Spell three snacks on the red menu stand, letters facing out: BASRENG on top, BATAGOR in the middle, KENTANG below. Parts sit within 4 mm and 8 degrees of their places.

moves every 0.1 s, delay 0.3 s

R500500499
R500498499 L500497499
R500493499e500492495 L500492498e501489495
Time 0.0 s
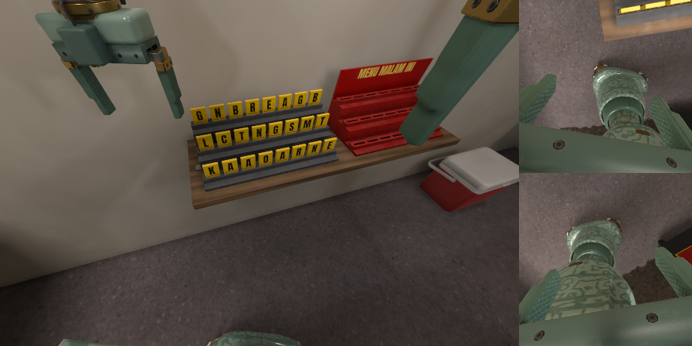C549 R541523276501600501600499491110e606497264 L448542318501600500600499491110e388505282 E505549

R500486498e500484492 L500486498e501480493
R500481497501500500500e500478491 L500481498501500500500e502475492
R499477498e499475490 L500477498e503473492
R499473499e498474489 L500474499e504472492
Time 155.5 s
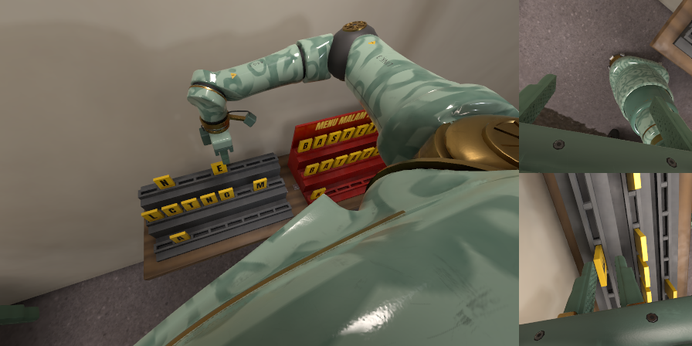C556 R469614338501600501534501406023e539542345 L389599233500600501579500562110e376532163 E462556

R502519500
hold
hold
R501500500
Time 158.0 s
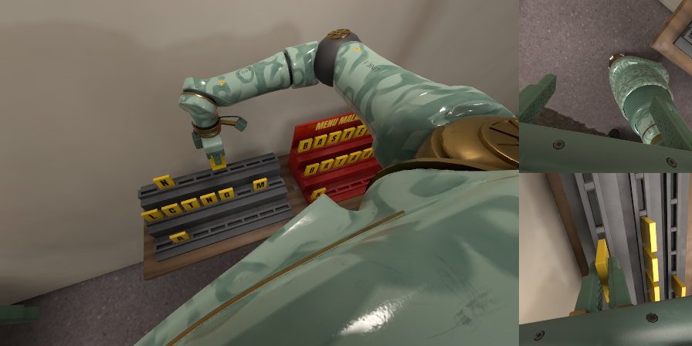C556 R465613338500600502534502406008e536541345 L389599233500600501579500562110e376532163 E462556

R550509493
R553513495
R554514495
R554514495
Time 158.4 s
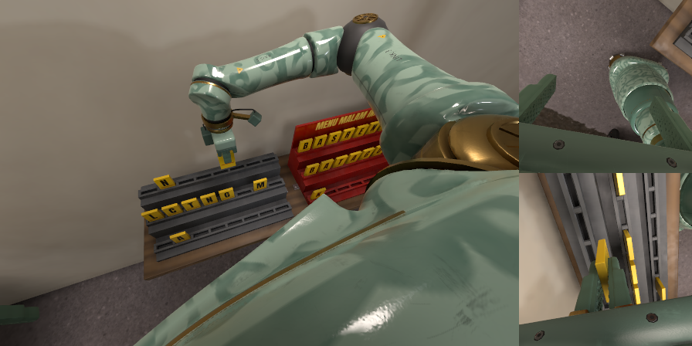C556 R479609332500600502534502406008e552540345 L389599233500600501579500562110e376532163 E462556

R554514496500500499500
R554514496
R553514496
R553514495
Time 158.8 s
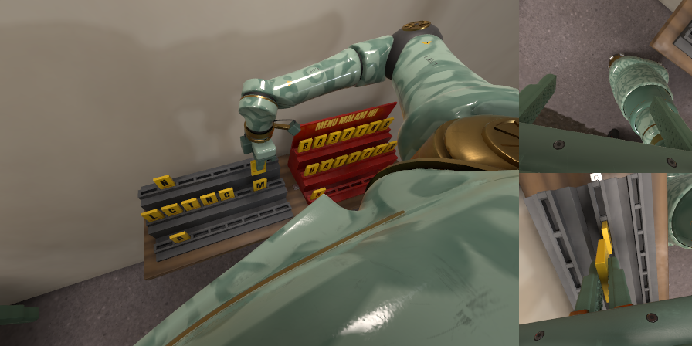C556 R502616330500600501534501406008e575541339 L389599233500600501579499562110e376532163 E462556

R553513495
R553513496
R553513496
R553513497
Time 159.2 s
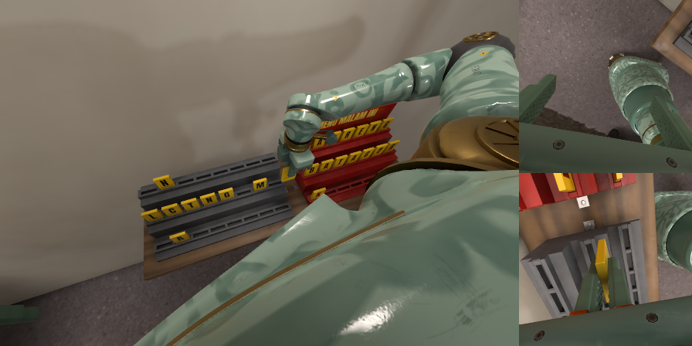C556 R526622328500600501534501406008e596540325 L389599233500600501579500562110e376532163 E462556

R552513498
R550514499e522491463
R540516504
R525518510
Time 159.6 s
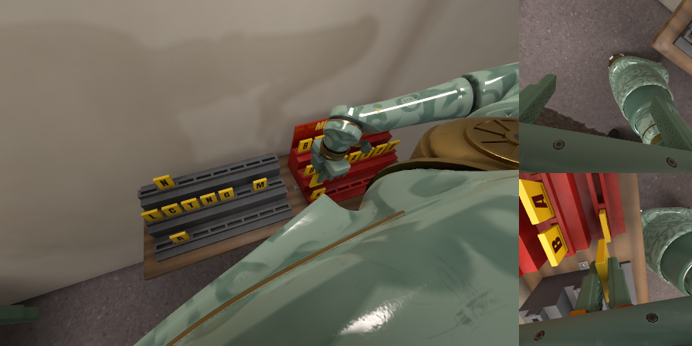C556 R549628326500600500534500406008e611535307 L389599233500600501579500562110e376532163 E462556

R511525514
R500531514
R497529510
R499521504
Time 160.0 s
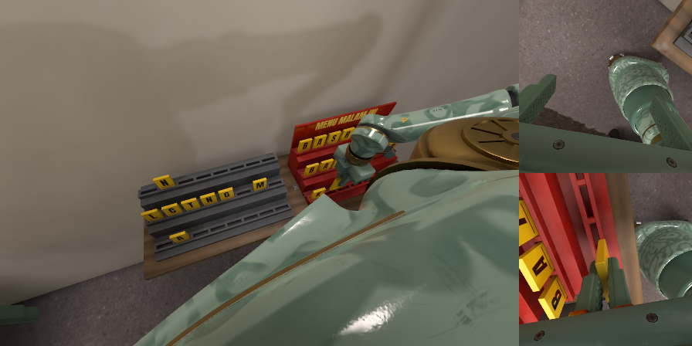C556 R564636329501600500534500406008e613535304 L389599233500600501579500562110e376532163 E462556

R500511500
R500504499
R500500499500501500500
R500499500
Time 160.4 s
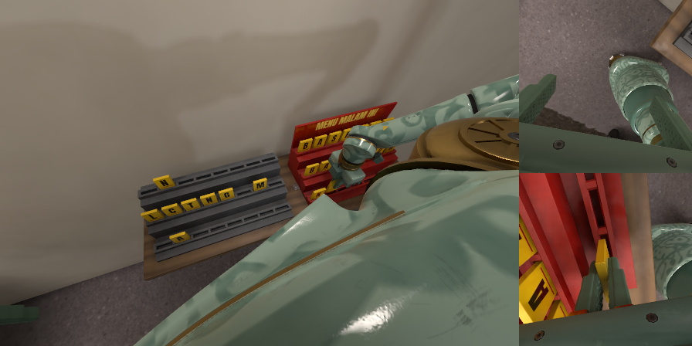C556 R564647332501600500534500406008e608538312 L389599233500600501579500562110e376532163 E462556

hold
R500503500
R499507499
R499510499500500499500
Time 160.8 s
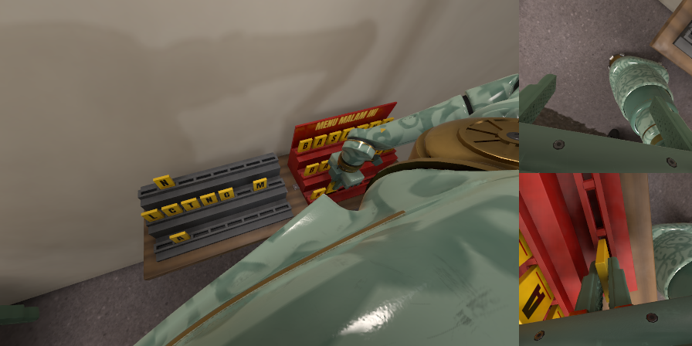C556 R564648332501600500534500406008e608538312 L389599233500600501579500562110e376532163 E462556

R500510499
R500509500
R500506500
R500503500
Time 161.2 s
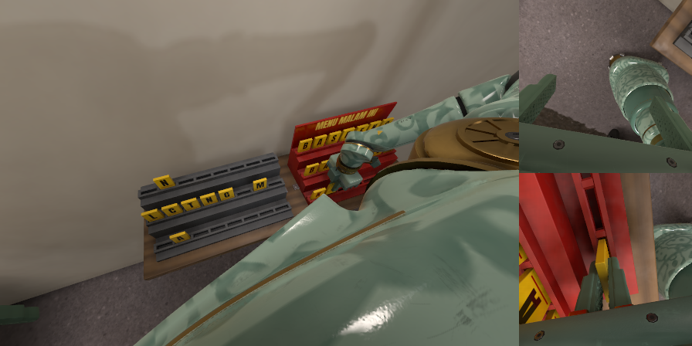C556 R564651332502600500534499406008e605540315 L389599233500600501579500562110e376532163 E462556

hold
hold
R500500500
hold
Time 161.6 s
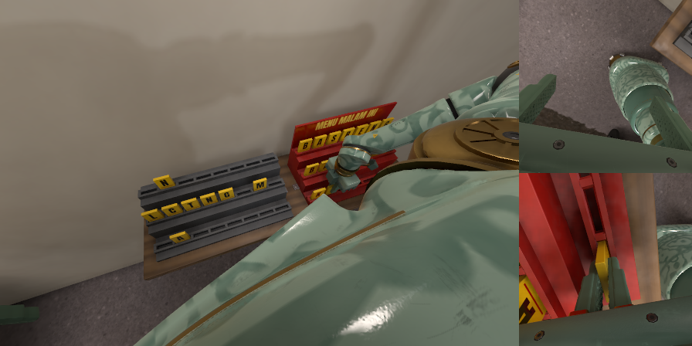C556 R564653332502600500534499406008e604541316 L389599233500600501579500562110e376532163 E462556

hold
hold
R500500500500500500515
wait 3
R500498500
R500490499
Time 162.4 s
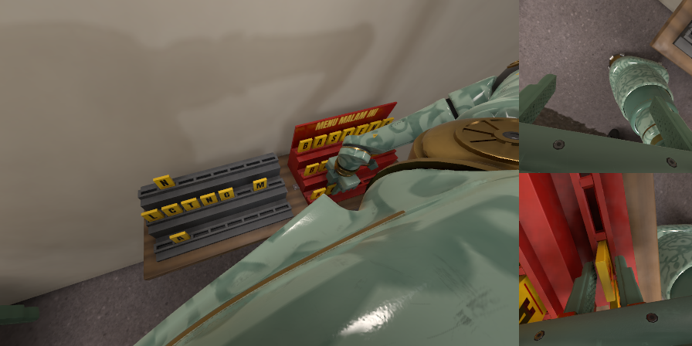C556 R564653332502600500534499406023e604541316 L389599233500600501579500562110e376532163 E462556

R500481499
R499471499
R494465498
R480468496
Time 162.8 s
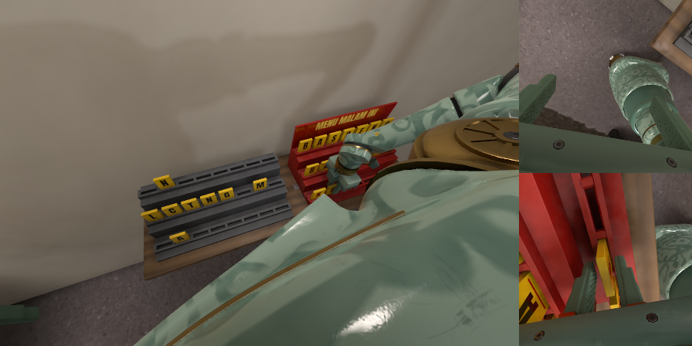C556 R564649332502600500534500406023e607539313 L389599233500600501579500562110e376532163 E462556

R466475495
R456483494
R451490492
R449493492
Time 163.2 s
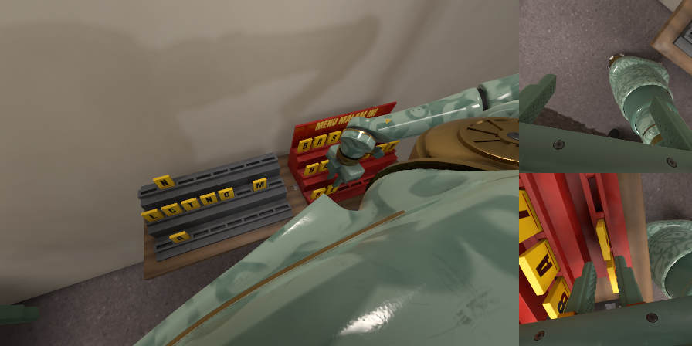C556 R555636331502600500533500406023e609537310 L389599233500600501579500562110e376532163 E462556

R449494492
R449494492
R449494491500500501500
R449494492e455507529
